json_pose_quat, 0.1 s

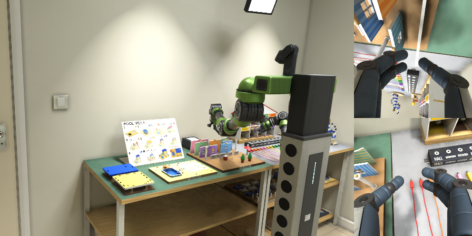R 547 -419 179, 79 -8 -61, -9 -100 2, 29, tips 0 -24 146, 12 22 147, -12 22 147. L 719 -202 145, -13 -45 -88, 99 -7 -11, 17, tips 0 18 146, 12 -17 146, -12 -17 146. Base. Camera -934 1362 680, 81 -56 -19, -56 -83 5
{"right": {"position": [0.547, -0.419, 0.179], "rotation": [0.028, 0.895, -0.038, 0.443], "gripper": 0.029, "thumb": [0.000, -0.024, 0.146], "index": [0.012, 0.022, 0.147], "middle": [-0.012, 0.022, 0.147]}, "left": {"position": [0.719, -0.202, 0.145], "rotation": [0.122, 0.701, 0.672, -0.207], "gripper": 0.017, "thumb": [0.000, 0.018, 0.146], "index": [0.012, -0.017, 0.146], "middle": [-0.012, -0.017, 0.146]}, "base": [0.000, 0.000, 0.000]}

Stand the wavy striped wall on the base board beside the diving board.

{"right": {"position": [0.546, -0.418, 0.174], "rotation": [0.029, 0.895, -0.037, 0.443], "index": [0.012, 0.023, 0.147], "middle": [-0.012, 0.023, 0.147]}, "left": {"position": [0.719, -0.202, 0.141], "gripper": 0.018}}
